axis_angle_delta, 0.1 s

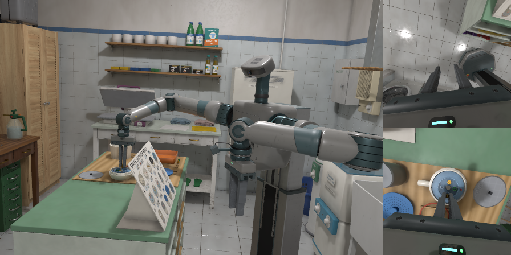R 552 -549 77, 2 4 -100, 86 -52 0, 10. L 437 393 200, 0 0 -100, -17 -99 0, 44. Base. Camera 1033 1199 640, -45 -87 -18, -89 45 5

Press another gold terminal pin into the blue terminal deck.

right position: 0.0 0.0 -0.1; gripper: 0.0
left position: 0.0 0.0 0.0
base: 0.0 0.0 0.0
